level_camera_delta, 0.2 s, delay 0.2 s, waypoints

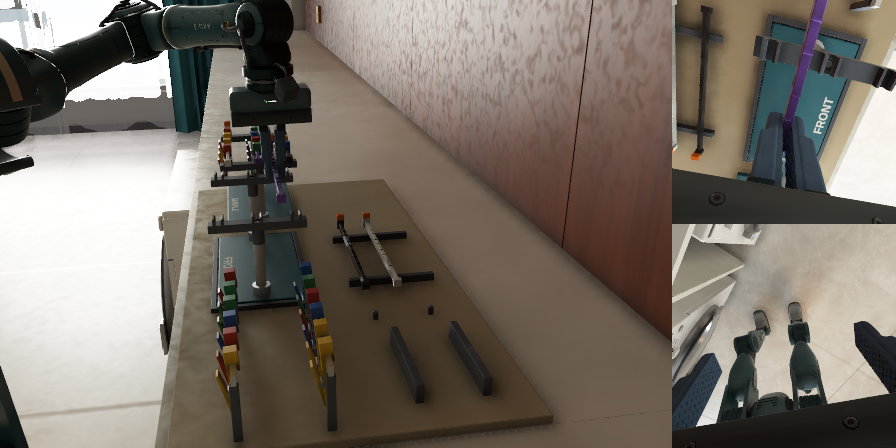R -363 223 325, 0 100 0, -58 0 -82, 110. L -94 283 917, 1 100 1, -99 1 -15, 5. Base. Camera 481, -1 37 93, 100 2 0

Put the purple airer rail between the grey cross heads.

R500500500 L468510485498499501495 B500500500
